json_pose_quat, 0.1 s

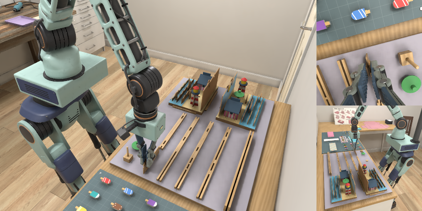R 448 -119 62, 0 0 -100, -100 0 0, 9. Base. Camera 718 -564 662, -37 71 -60, 88 47 1
{"arm": {"position": [0.448, -0.119, 0.062], "rotation": [0.002, 0.708, -0.706, -0.001], "gripper": 0.009}, "base": [0.000, 0.000, 0.000]}

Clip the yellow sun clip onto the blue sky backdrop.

{"arm": {"position": [0.449, -0.118, 0.076], "gripper": 0.000}}
